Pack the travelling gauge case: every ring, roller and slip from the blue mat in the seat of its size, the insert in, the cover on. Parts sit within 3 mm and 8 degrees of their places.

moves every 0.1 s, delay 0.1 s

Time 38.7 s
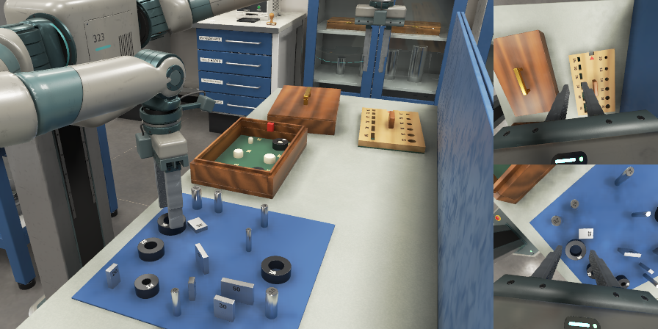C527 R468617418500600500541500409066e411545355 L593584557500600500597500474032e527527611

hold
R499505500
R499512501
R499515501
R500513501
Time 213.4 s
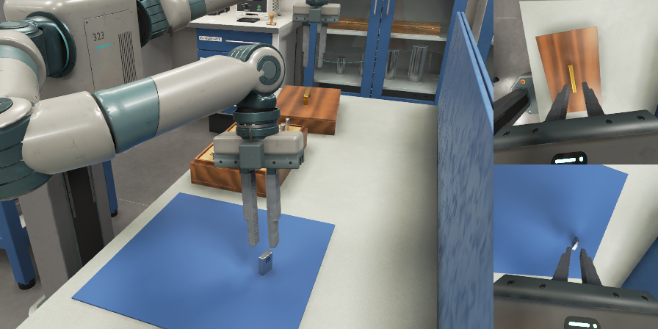C527 R510609387505598480593489465021e432555361 L552585572500600500597500477032e508532644

R500500501511519500500
R500499501511519500500
R501499501512520501500
R501504501509516501500
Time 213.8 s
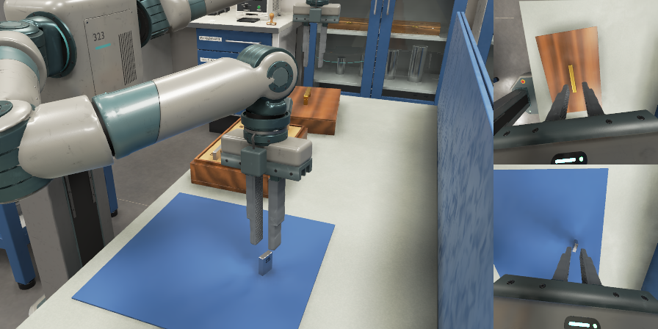C527 R511609387500600495581497441021e432556361 L552585572500600500597500477032e508532644

R501511501506509500500
R499513501
hold
hold
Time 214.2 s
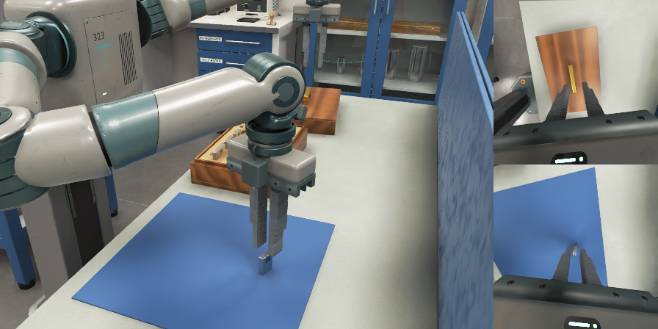C527 R511612387500600501575501434021e431558361 L552585572500600500597500477032e508532644

R499500500
hold
hold
R499505500500501500500
R498511501499502500500
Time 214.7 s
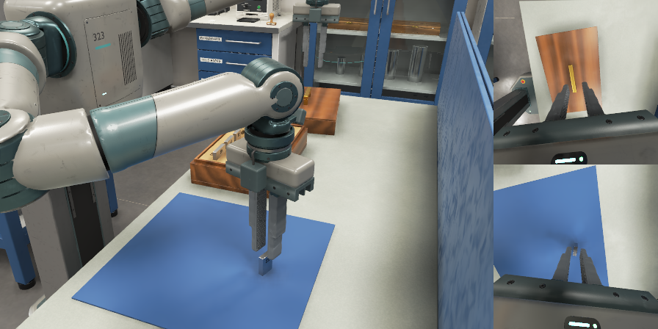C527 R511613387500600500576500434021e431559361 L552585572500600500597500477032e508532644

R498515501
R498514501
R499508500
R499503500
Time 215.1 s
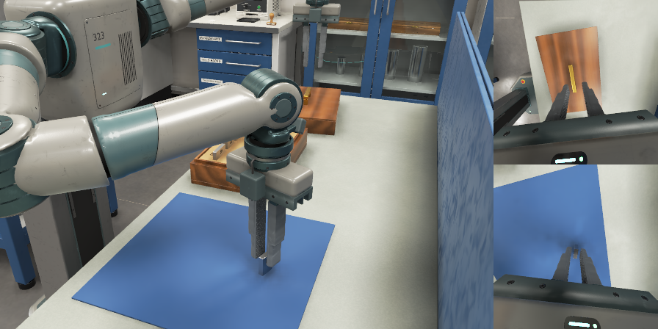C527 R511618387500600500574500433021e430561361 L552585572500600500597500477032e508532644

hold
R499499500500500500479
hold
hold
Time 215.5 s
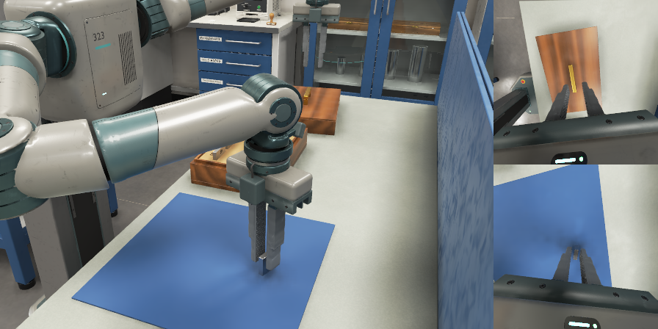C527 R511618387500600500574500433008e430561361 L552585572500600500597500477032e508532644

hold
R499497501
R499489501
R499478503
R498469512500499500500
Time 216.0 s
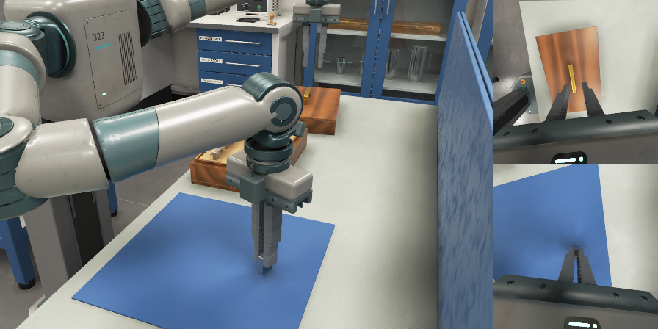C527 R511616387500600500574500433008e431560361 L552585572500600500597500477032e508532644

R497465525500497500500
R495468541500496500500
R495473552500495500500e521486509
R494480560501495500500e523479510
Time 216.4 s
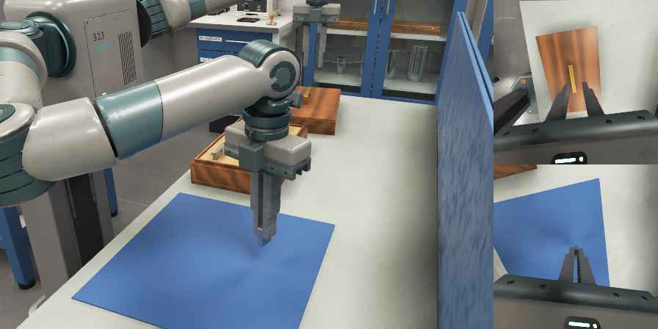C527 R510606397500600499576499436008e435555363 L552585572500600500597500477032e508532644

R494484562501495500500e526481512
R493488563501495501500e528486515
R493488563501494501500e533491519
R493488564501494500500e532483520
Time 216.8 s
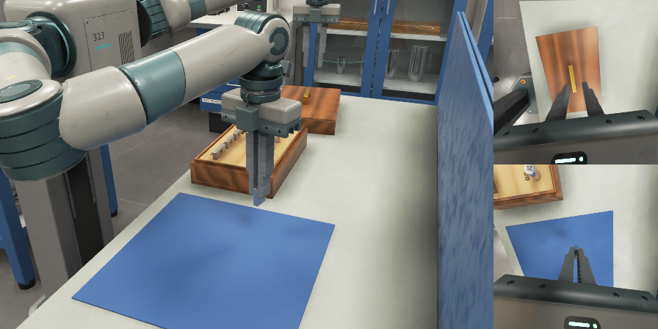C527 R508600421500600499581500441008e444549368 L552585572500600500597500477032e508532644

R493488564501494500500e533477523
R493488564500494500500
R493488563500494500500
R493489563501494500500
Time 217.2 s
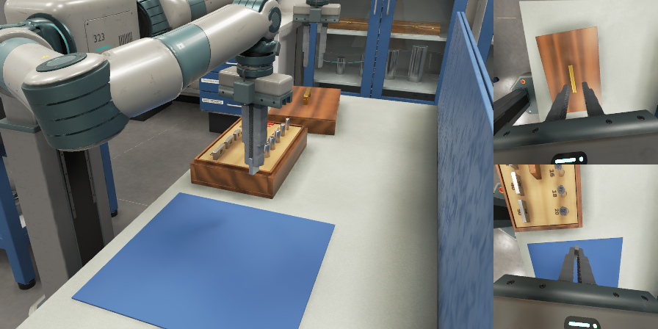C527 R506596441500600499585500447008e456542376 L552585572500600500597500477032e508532644

R493488563501494500500
R493488563501494500500
R493488563501494500500
R493488563501494500500
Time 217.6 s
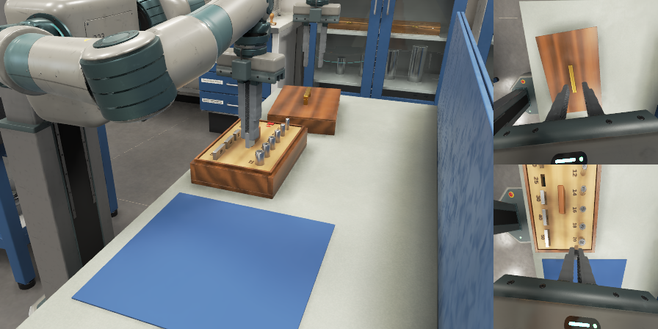C527 R504593463500600499588500453008e470538390 L552585572500600500597500477032e508532644

R493488563501494500500
R493489563500495500500
R493492563500495500500e531488552
R493501561500495500500e528493551
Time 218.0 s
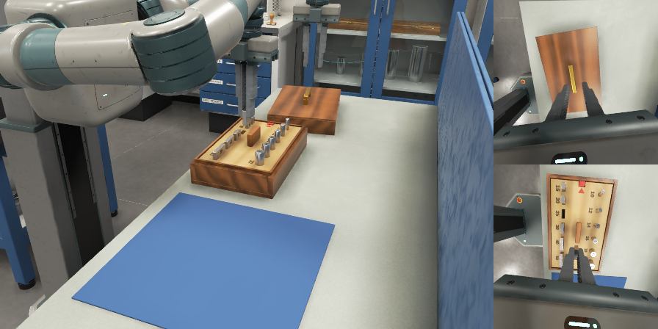C527 R502589485500600499591500459008e482534407 L552585572500600500597500477032e508532644

R493511556501496500500
R494525539501497500500
R497533521
R498533507501499499500
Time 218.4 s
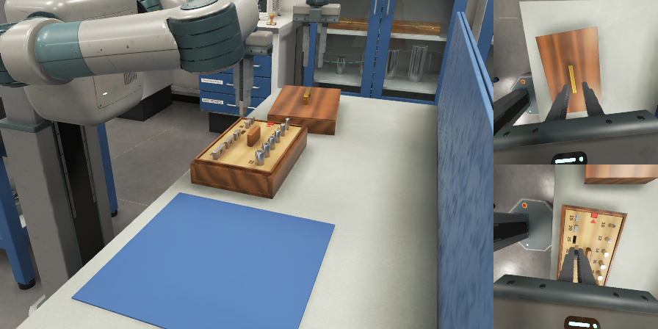C527 R500594503500600499593500463008e488536420 L552585573500600500597500477032e508532644

R498528501
R498516500
hold
R499501500
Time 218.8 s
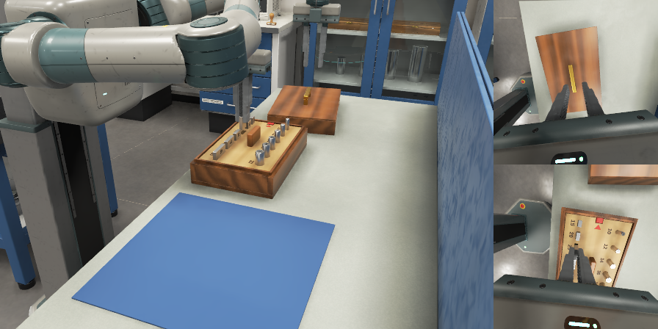C527 R500603504500600500593500464008e489541420 L552585572500600500597500477032e508532644

hold
hold
hold
hold
hold
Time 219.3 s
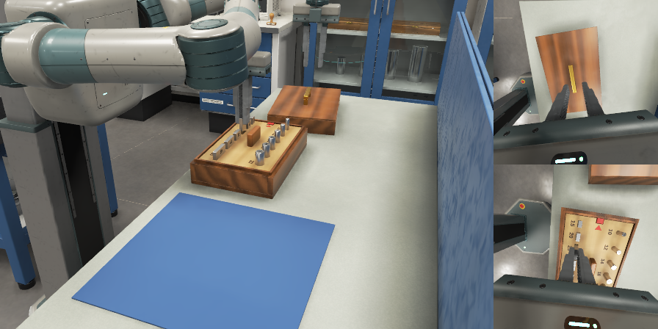C527 R500603504500600500593500464008e489542420 L552585572500600500597500477032e508532644

R499498499
R499499498
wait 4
R498500500
R498502500
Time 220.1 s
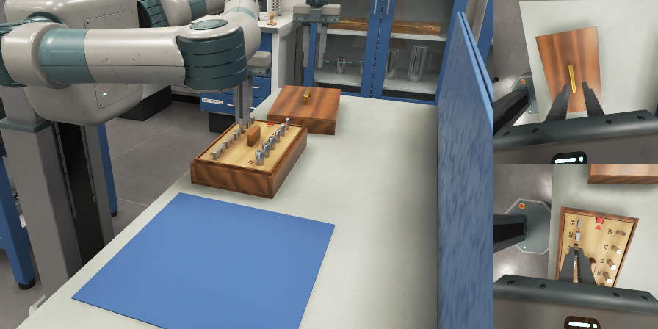C527 R500603504500600500593500464008e489542420 L552585572500600500597500477032e508532644

R499504500
R499505500
R499505500
R498505499
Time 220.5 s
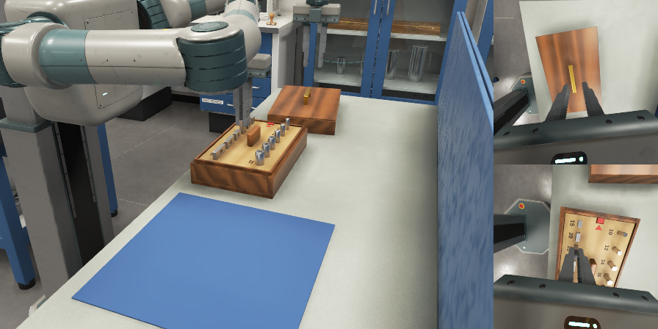C527 R500605504500600500593500464008e489543420 L552585572500600500597500477032e508532644

R498505499
R499505499
R499505499
R499504500
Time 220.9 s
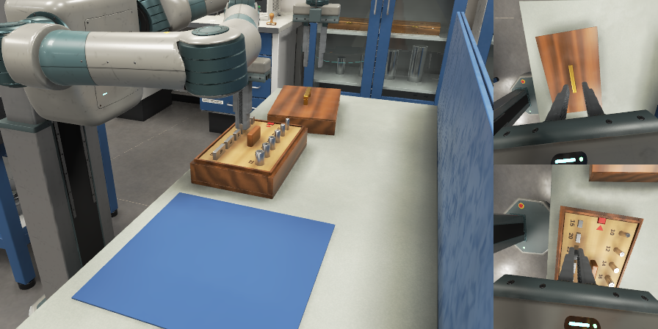C527 R500608504500600500593500464008e489544420 L552585572500600500597500477032e508532644

R499504500
R499504500
hold
R498501499
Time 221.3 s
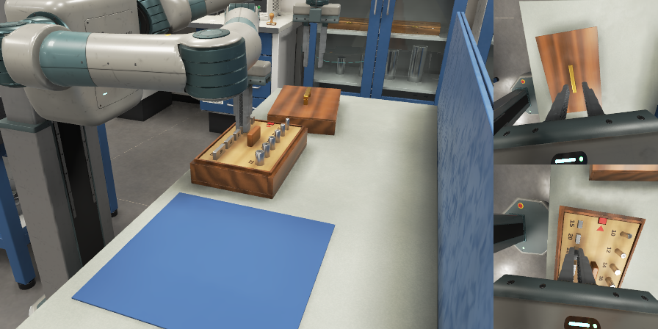C527 R500609504500600500593500464008e489545420 L552585572500600500597500477032e508532644

hold
hold
R499500499500500500510
R499500500500500500508
hold
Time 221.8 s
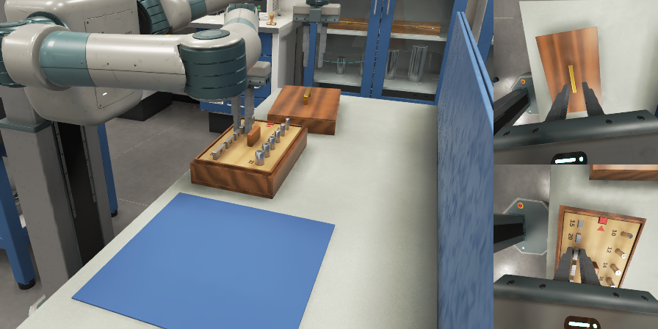C527 R500609504500600500593500464018e489546420 L552585572500600500597500477032e508532644

hold
R498493499 L497504500
R498483499 L495514500
R497471494 L493525500
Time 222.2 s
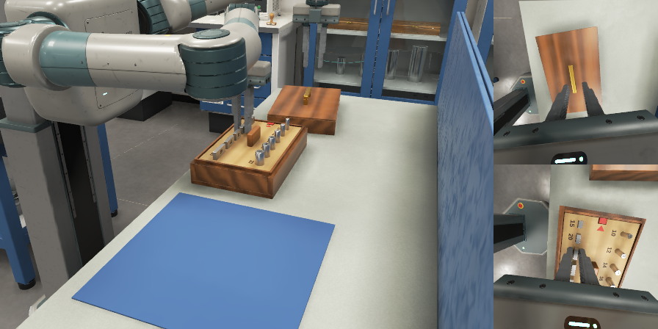C527 R500607504500600500593500464016e489544420 L552587573500600500597500477032e508533644

R496463487 L492533500
R492464472 L493535500
R488471456 L494530499
R485482443 L496521499
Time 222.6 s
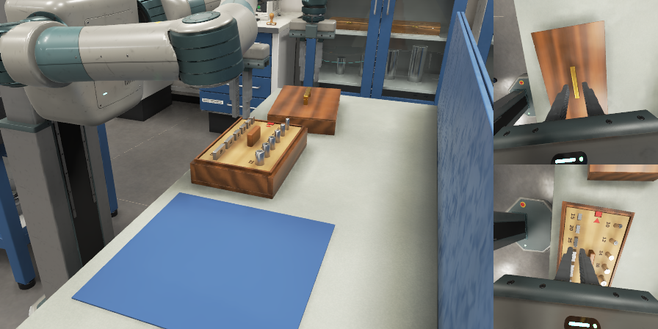C527 R498596496501600500593499464016e485537412 L550599573500600500597500477032e507537646

R483490437
R483495435500500501500
R482498435
R482499435e454505447
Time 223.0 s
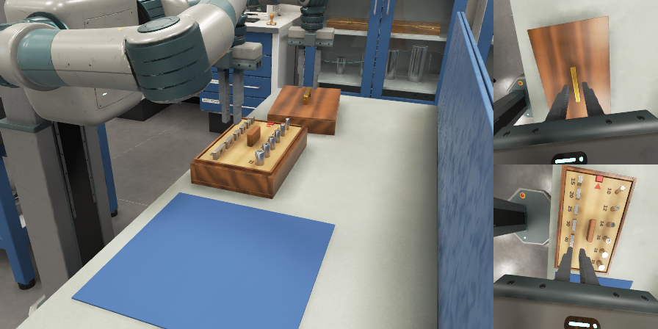C527 R493593474500600501593500464016e472538392 L549601573500600500597500477032e507539646

R483499435
R483498435
R482498435
R482499435 L499499499
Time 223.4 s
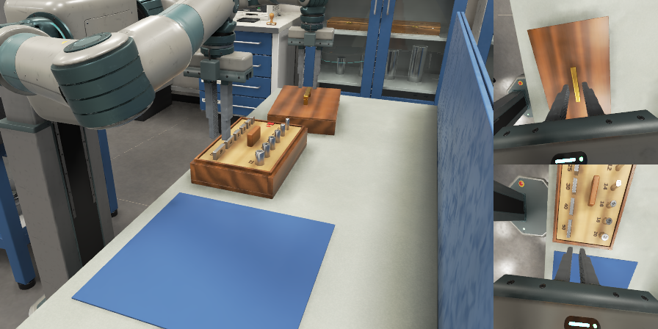C527 R488593451500600501593500464016e453540374 L549601573500600500597500477032e507539646

R482499435
R483499436e440505467
R483499436 Le501498499
R484499439
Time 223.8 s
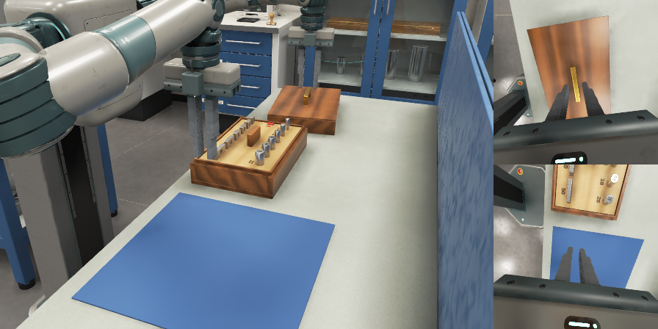C527 R482593428500600501593500464016e432543362 L549602572500600500597500477032e507539646

R485498445
R487499454
R490499465
R493499477
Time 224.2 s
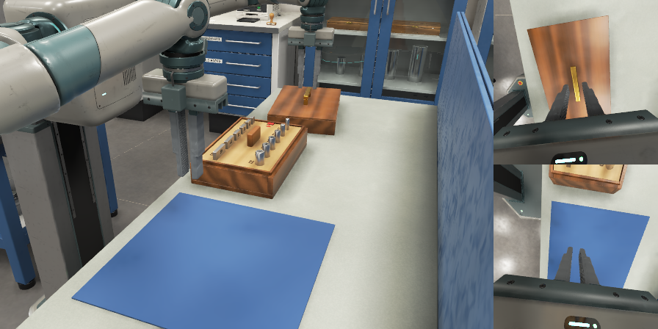C527 R478593411500600501593500464016e416545356 L549601572500600500597500477032e507538646

R496499488
hold
hold
hold
hold
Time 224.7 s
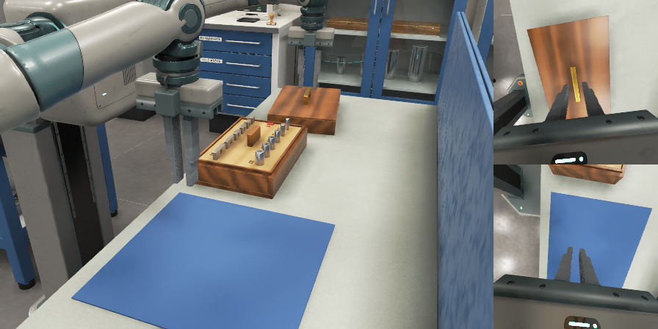C527 R477593408500600500593500464016e414545355 L549601572500600500597500477032e507538646

hold
L499499501
R499500501
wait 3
L499506501
L499513501
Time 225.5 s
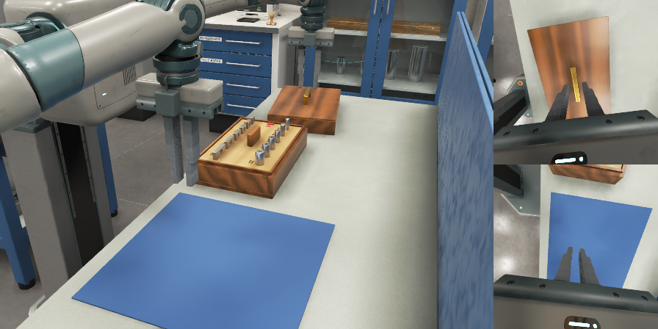C527 R477593408500600500593500464016e414545356 L550601573500600500597500477032e507538646

L499519501
L499520501
L499517500
L499512500
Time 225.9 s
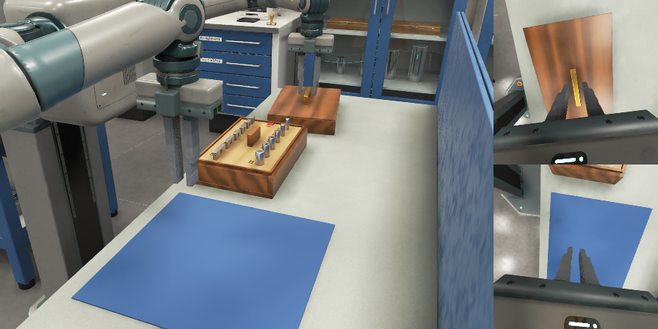C527 R477593408500600500593500464016e414545356 L550608573500600500597500477032e507541647

R499499500 L499507500
hold
L499500500
L499499500500500500468
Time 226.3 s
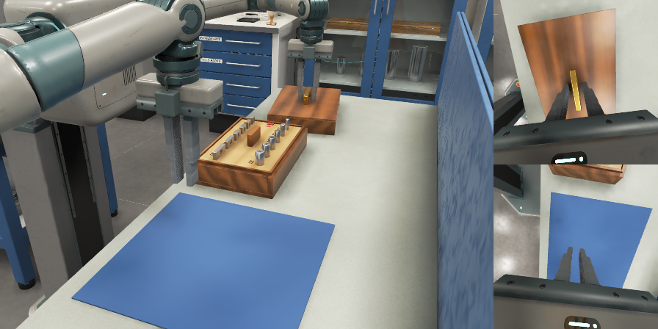C527 R477593408500600500593500464016e414545356 L550611573500600500597500477032e507542647

hold
hold
hold
L499497500
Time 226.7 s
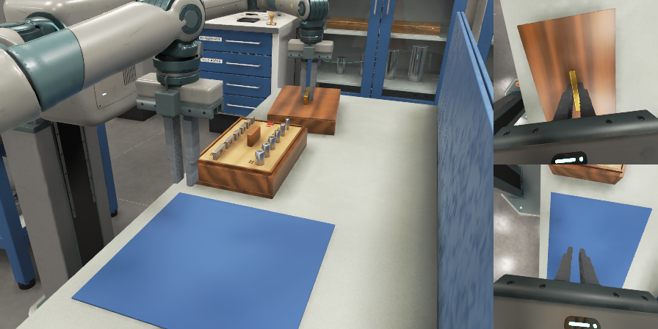C527 R477593408500600500593500464016e414545356 L550611573500600500597500477014e507542647

L499488500
L499477500
L499465499e501486497
L497458498e502483495
L493455488500501499500e505480491
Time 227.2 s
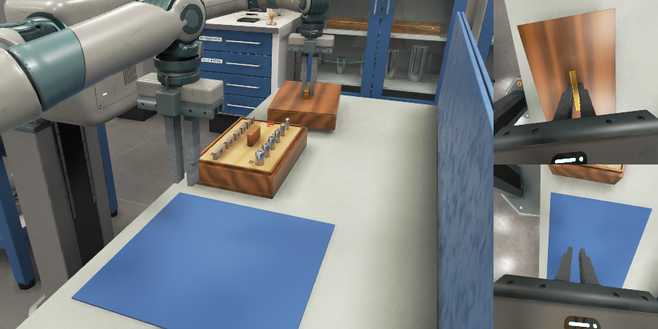C527 R477593409500600500593500464016e414545356 L549601573500600500597500477014e507538646

L487457476
L481465464500502500500
L477473457500502500500
R499499500 L475481453500502500500
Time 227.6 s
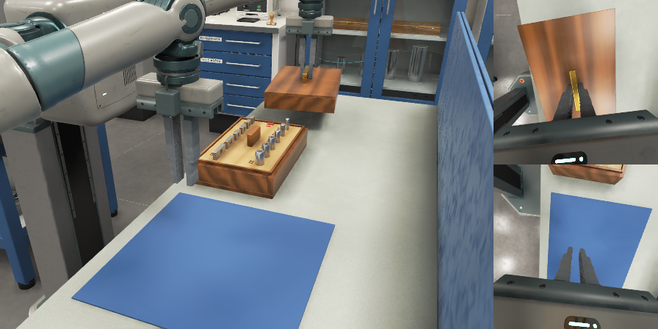C527 R477593408500600500593500464016e414545356 L544589562500600500597500475014e511532640

L473486451500502500500e522483465
L473488450500503500500e522483462
L473489450e521482460
L473489450499503500500e520484457
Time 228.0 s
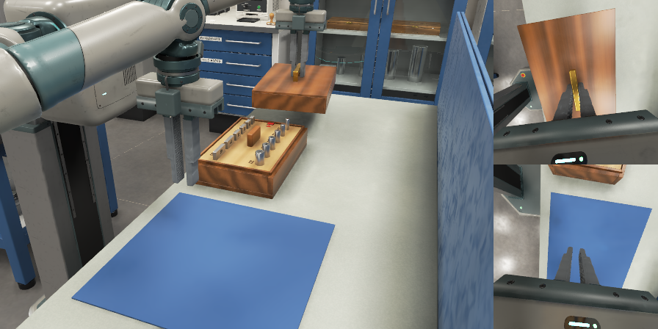C527 R477593409500600500593500464016e414545356 L537586547500600501596500473014e519526628

L473489449e519484455
L473489450499503500500e517483453
L473489450500503500500e516483451
L473489450e514483449
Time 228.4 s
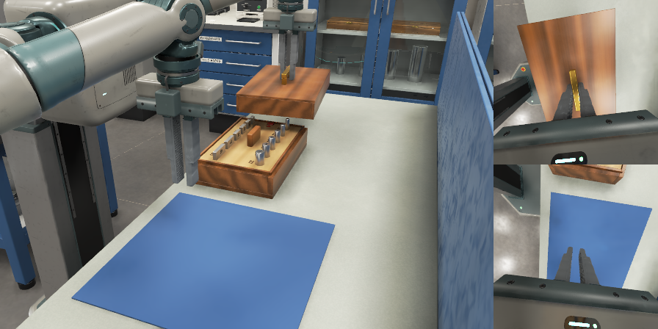C527 R477593408500600500593500464016e414545356 L528583529500600500596500471014e525520612

L474489450500502500500e512484448
L474489450499503500500e509484447
L473489451499503500500
L473490451
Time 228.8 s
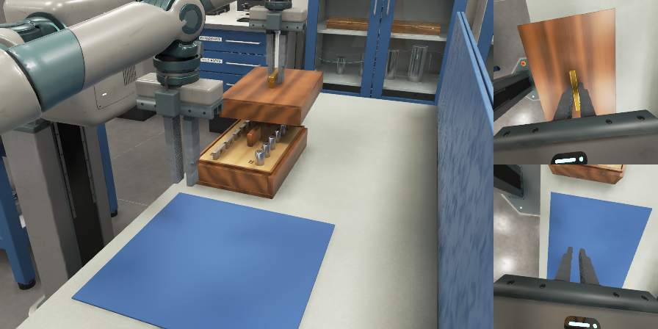C527 R477593408500600500593500464016e414545356 L519580511500600500595500468014e529514593

L473493451500502500500
L474502452
L477513456499502500500
L483526470499502500500e505512465
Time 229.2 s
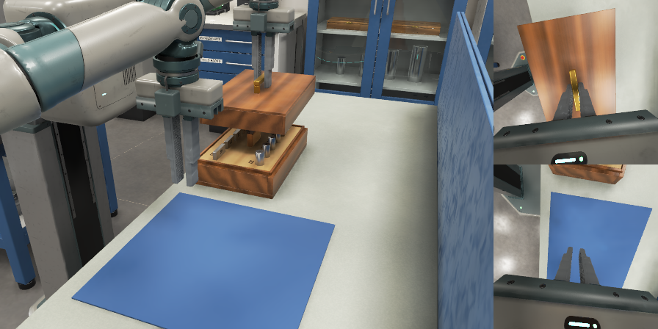C527 R477593408500600500593500464016e414545356 L510579494500600501594500466014e530512574

L491534486e506517480
L496534497e506518492
L499527502
L499516502
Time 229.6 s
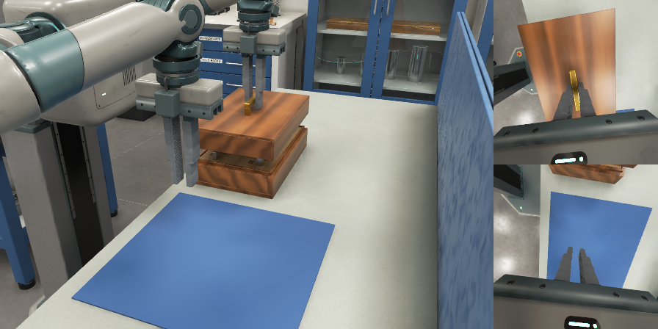C527 R477593408500600500593500464016e414545356 L507590488500600500594500465014e532517569

hold
hold
hold
hold
